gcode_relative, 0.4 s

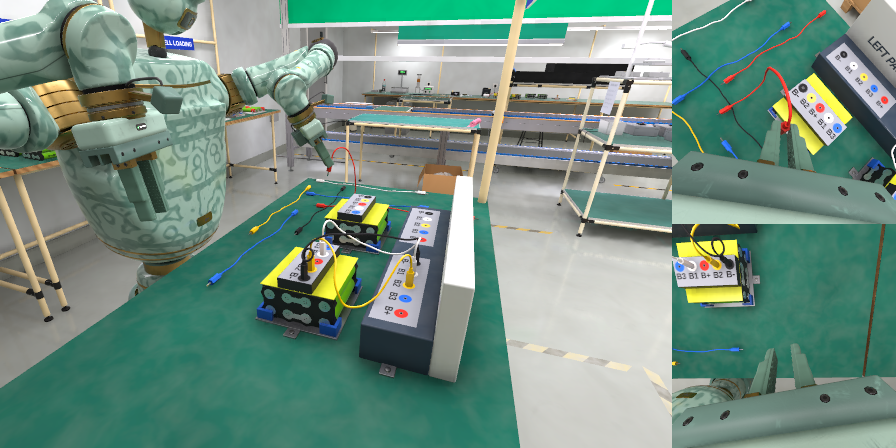R 370 -348 249, 15 3 -99, 19 -98 0, 21. L 433 178 197, 39 31 -87, 62 -79 -1, 11. Base. Camera 752 -695 431, -29 86 -41, 95 32 1

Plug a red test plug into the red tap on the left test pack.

T2 G91 G1 X54.8 Y-16.9 Z-6.3 A5.3 B-6.9 C-13.4 S0.0
